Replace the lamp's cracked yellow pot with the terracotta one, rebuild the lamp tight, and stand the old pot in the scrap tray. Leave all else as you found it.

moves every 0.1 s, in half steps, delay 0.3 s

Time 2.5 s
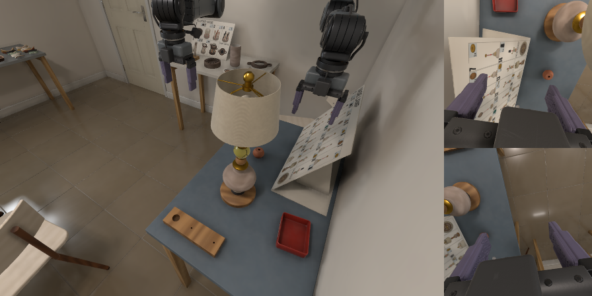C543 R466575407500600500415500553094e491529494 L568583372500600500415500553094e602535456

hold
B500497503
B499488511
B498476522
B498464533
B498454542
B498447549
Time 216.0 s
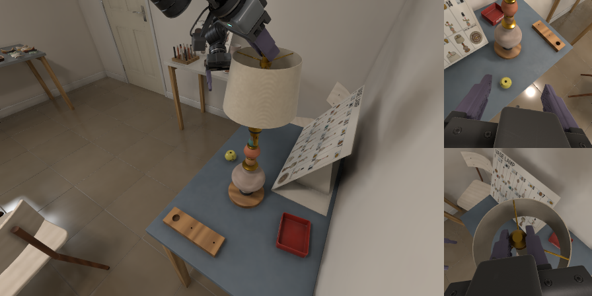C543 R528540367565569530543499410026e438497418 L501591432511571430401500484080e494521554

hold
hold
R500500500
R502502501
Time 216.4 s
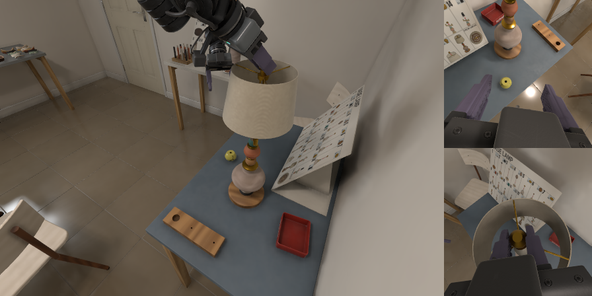C543 R527545367565570530542499409026e437498418 L501591432511571430401500484080e494521554

R502506501501502498500
R500508500
R497510501
R498510499
R501510498
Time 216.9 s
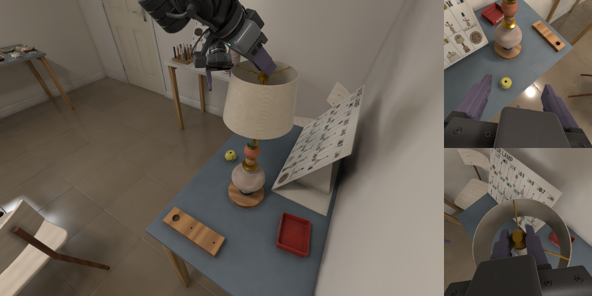C543 R528546367566569529541499409026e436498418 L501591432511571430401500484080e494521554

R501510498
R500510500
R500510500
R500510500
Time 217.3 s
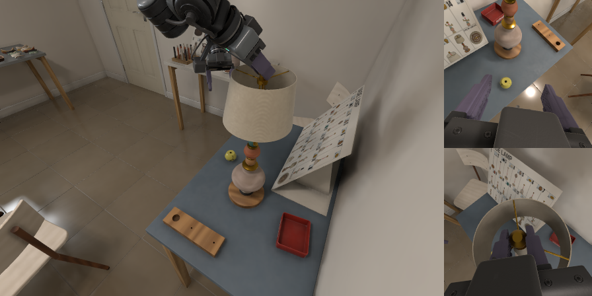C543 R527548367566569529541499409026e436498417 L501591432511571430401500484080e494521554

R501510498
R501508498
hold
R500498500500500500500
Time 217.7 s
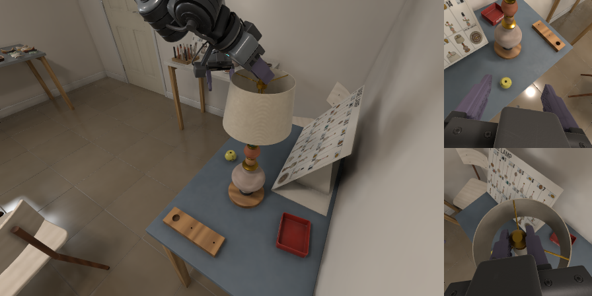C543 R527551367566569529541499409026e435499416 L501591432511571430401500484080e494521554

hold
hold
hold
R500500500500500500534
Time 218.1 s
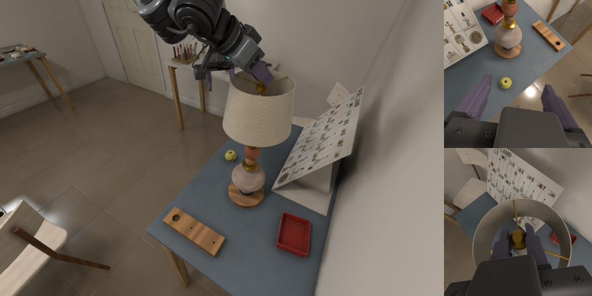C543 R527552367566569530541499409026e435499416 L501591432511571430401500484080e494521554

hold
hold
hold
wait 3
R489488494
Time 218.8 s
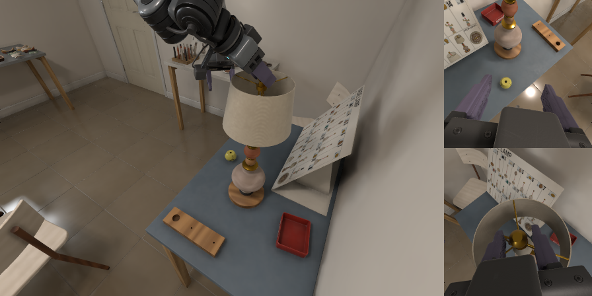C543 R527552367566569530541499409057e435499416 L501591432511571430401500484080e494521554

R471468486
R455456483499506502500
R444452483497514501500
R441470499496528505500
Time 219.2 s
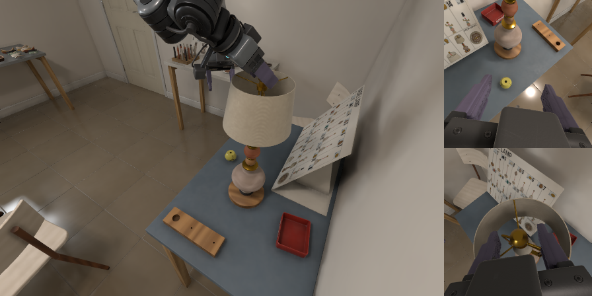C543 R526549366566569530541499409060e435499417 L501591432511571430401500484080e494521554

R441492518495544509500e498562601
R445504532493554508500e467580603
R444508540495558509500e432590595
R444510549496560507500
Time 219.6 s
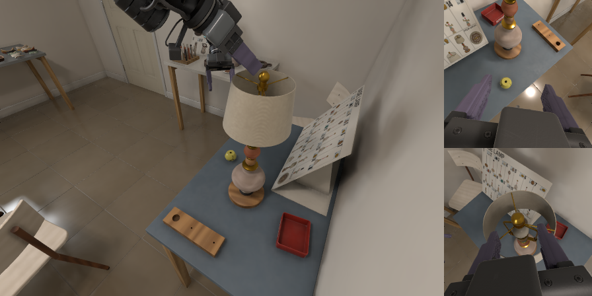C543 R513541364568572516526498403060e437509434 L501591431511571430401500484080e494521554

R442512561498556506500
R434512571501550504500
R430510578502542501500
R426508581505530497500
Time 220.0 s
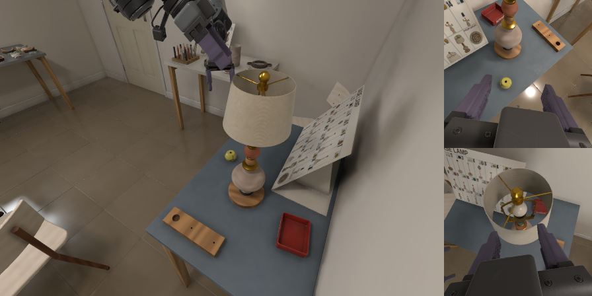C543 R500543373563576483482494402060e416529452 L501591432511571430401500484080e494520554

R427506579506520496500
R428506575506514496500
R433508568505510497500
R447506556503506497500
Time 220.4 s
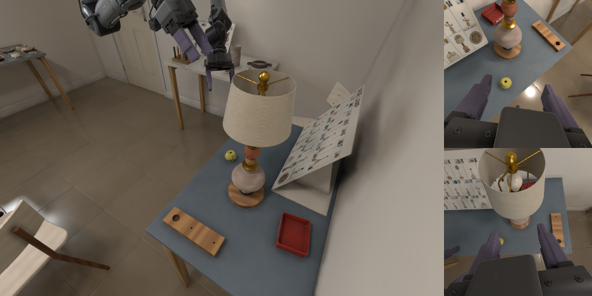C543 R484545390556577468455496411060e386537459 L501591432511571430401500484080e494520554

R464504537503504499500
R483502518
hold
hold
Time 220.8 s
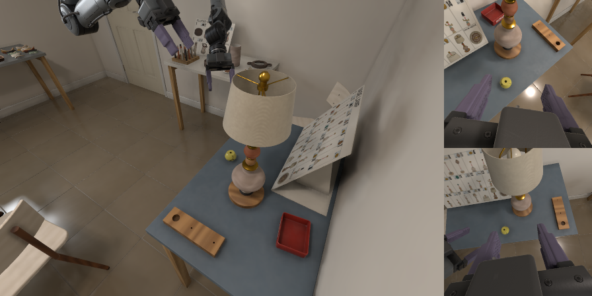C543 R471546404555576467448500414060e366537462 L501591432511571430401500484080e494520554

hold
R500502500 L500502500
R500508500e508510515 L500508500e500508500
R500518500e509520516 L500516500e500518500
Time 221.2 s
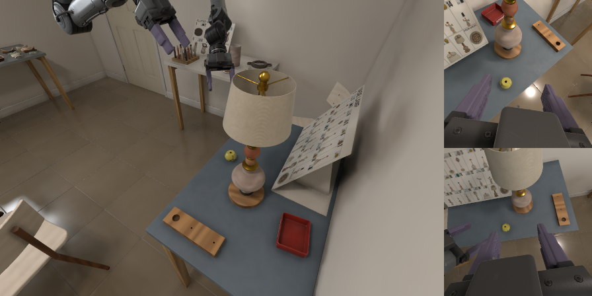C543 R470546405555577467448500415060e366537463 L501591432511571430401500484080e494520554

R501526503e505528504 L499524502e500526500
R499532497e499534496 L500532500e500534500
R499540497e499540497 L500542500e500540500
R500548500e496542494 L500550500e499544497
